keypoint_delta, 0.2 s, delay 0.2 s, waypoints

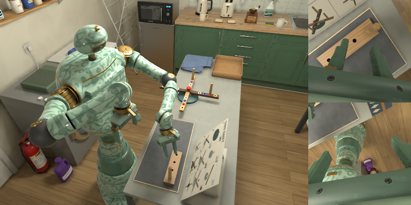R -139 685 619, 0 100 0, -52 0 -86, 110. L 60 949 691, 17 91 -37, -92 0 -40, 40. Base. Camera 1127, -2 65 76, 100 3 0

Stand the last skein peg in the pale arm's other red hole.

R500500500500499500500499500 L487513470495500500497500493 B500500500
